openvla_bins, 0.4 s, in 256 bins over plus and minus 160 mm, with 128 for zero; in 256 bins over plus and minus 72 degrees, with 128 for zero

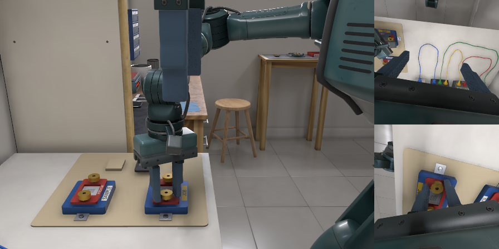R -40 132 660, 0 95 32, -89 14 -42, 32. L -2 -51 342, 0 95 32, -13 32 -94, 110. Base. Camera 376, 0 -95 -32

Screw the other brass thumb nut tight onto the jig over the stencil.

128 128 128 128 47 101 74 128 128 128 128 128 128 255 128 128 128
